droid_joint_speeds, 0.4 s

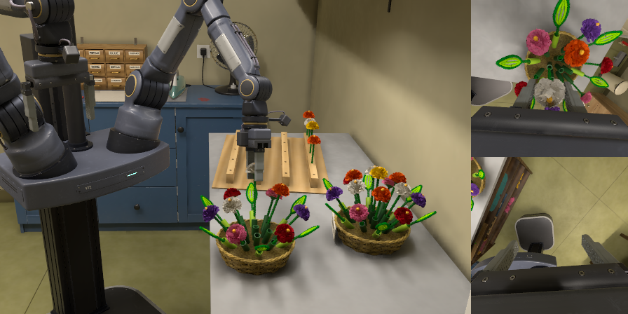R joints 0 6 16 95 -21 86 19, 389 -217 1204, 0 0 -100, 0 -100 0, 110. L joints -7 31 -15 100 3 35 55, 524 215 995, 24 -21 -95, 87 -39 31, 47. Torso joints 581. Base. Camera 1312 -613 1512, -67 64 -38, 69 73 2

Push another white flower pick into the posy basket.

[0.00, 0.00, 0.00, 0.00, 0.00, 0.00, 0.00, 0.00, 0.05, 0.18, 0.04, -0.02, 0.04, -0.16, -0.03, 0.66, 0.000, 0.000, 0.000, 0.000]
